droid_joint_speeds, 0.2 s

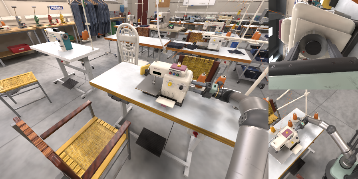R joints 6 55 2 63 86 94 130, 704 171 885, -1 100 0, 37 1 -93, 68. Torso joints 280. Base. Camera 6 196 1304, 67 42 -61, 53 -85 0

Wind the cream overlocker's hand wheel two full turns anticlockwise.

[0.04, -0.01, 0.08, 0.00, -0.08, -0.05, -1.96, 0.47, 0.000, 0.000, 0.000, 0.00]
